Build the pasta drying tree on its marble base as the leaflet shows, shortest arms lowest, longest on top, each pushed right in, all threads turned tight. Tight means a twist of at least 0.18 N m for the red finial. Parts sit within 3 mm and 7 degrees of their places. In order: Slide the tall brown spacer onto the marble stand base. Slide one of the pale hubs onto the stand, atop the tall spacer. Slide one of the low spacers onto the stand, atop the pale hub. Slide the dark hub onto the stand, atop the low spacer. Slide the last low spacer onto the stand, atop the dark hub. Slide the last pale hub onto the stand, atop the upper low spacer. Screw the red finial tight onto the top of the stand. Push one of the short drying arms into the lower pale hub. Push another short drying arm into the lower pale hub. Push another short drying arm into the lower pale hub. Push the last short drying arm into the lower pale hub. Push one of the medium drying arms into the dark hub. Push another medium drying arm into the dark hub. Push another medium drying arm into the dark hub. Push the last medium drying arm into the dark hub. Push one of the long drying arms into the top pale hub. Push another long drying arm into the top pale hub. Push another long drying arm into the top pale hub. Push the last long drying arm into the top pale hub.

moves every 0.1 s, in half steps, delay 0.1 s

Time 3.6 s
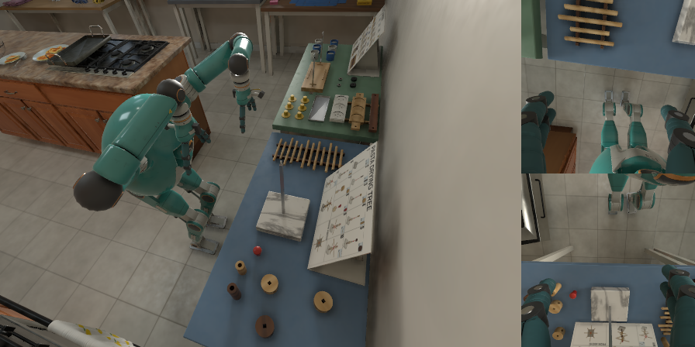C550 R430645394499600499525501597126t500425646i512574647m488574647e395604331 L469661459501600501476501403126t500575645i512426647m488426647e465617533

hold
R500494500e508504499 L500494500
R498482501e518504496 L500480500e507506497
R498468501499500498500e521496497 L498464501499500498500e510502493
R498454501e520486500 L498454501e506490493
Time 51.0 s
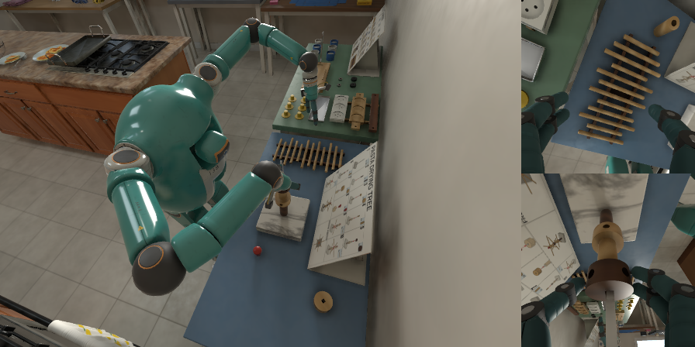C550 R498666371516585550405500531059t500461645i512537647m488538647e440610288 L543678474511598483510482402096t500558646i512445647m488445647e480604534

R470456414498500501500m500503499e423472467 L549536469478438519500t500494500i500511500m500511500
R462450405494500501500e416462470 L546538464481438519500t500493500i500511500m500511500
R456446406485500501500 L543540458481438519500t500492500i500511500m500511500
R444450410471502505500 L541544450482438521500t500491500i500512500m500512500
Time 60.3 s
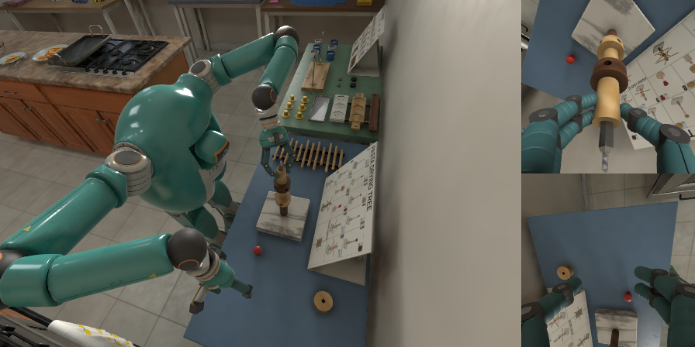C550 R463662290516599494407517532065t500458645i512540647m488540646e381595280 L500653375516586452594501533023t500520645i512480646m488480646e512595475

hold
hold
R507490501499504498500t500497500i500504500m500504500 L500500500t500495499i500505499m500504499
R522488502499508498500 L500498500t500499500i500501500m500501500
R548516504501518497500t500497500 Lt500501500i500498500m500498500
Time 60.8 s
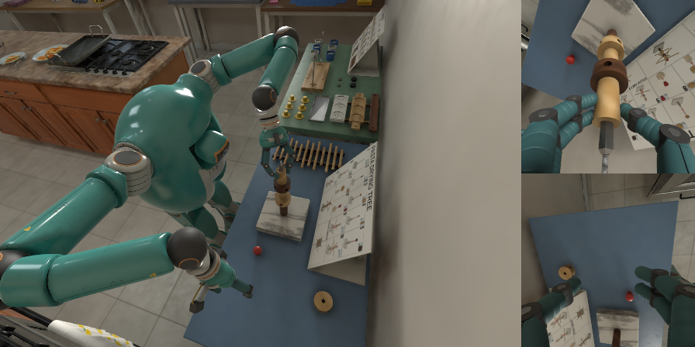C550 R464661290516598494408518534068t500457645i512542647m488542646e381595280 L500653375516586452594501533024t500521645i512480646m488480646e512595475

R573550504503528496500 L499496503t500502500i500497500m500497500
R586570504509530495500e585528486 L494490519t500503500i500496500m500496500
R590574503518530490500e579532491 L486480542t500505500i500495500m500495500
R596568501531526486500 L476466570t500505500m500496500
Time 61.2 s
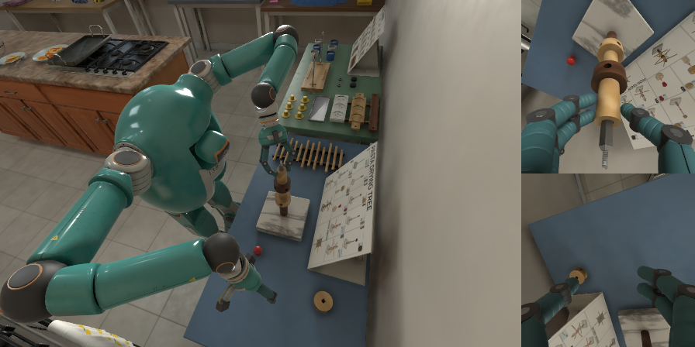C550 R482673291519598497418518554072t500455645i512544647m488544646e400601277 L499650380516586452594501533033t500525646i512475647m488476646e511593480

R595566499542520482500 L472452592t500503500i500497500m500497500
R598562497544518481500 L478438603504502503500
R600566496538518482500 L493434604507502510500
R598570497533518485500 L520444600516502517500
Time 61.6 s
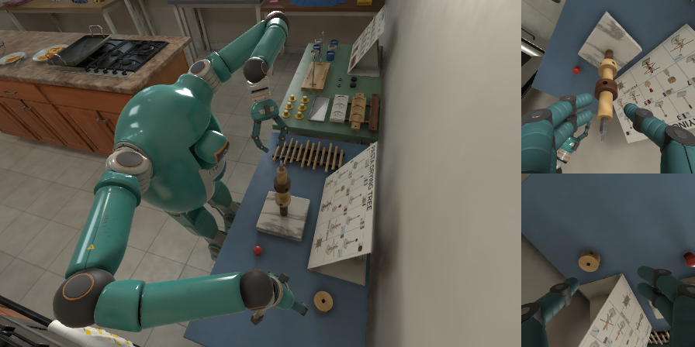C550 R501686291530593520427509568072t500455645i512544647m488544646e409610276 L494640398515587453594502533038t500528646i512473647m488473647e505589496

R593572500527518488500 L543458600522500520500
R584574500519516490500e567566523 L542490607524496514500e454500566
R569572501513514491500 L531524613522492506500
R545558503 L525546614521488500500
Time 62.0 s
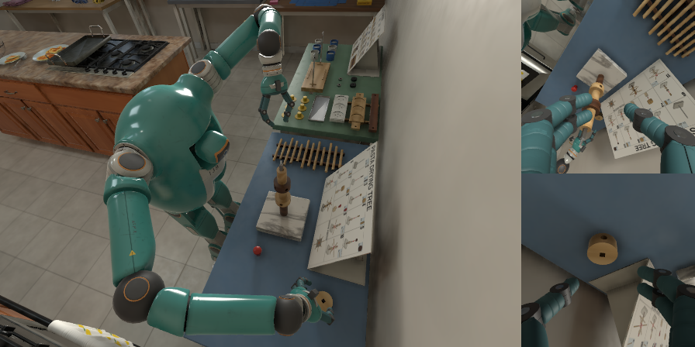C550 R520702292539586532437501577072t500455645i512544647m488544646e425625280 L502634421506594466593507535038t500528646i512473647m488473647e495588514

R521544505503504496500 L524560612520488498500
R507522501 L531566604518490495500
R502510499 L539570597515494494500
L547570591515496494500
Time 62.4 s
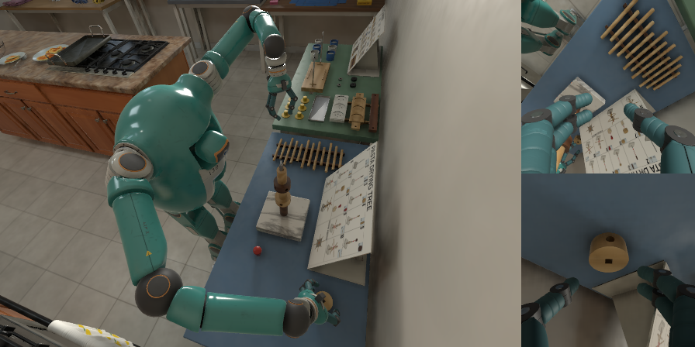C550 R524709293542585533439500579072t500455645i512544647m488544646e430634284 L508648444510597479590500543038t500528646i512473647m488473647e482592528

R500500500 L556574586513496495500
L562576580511498494500
L564574577511498494500
L565572570511500494500
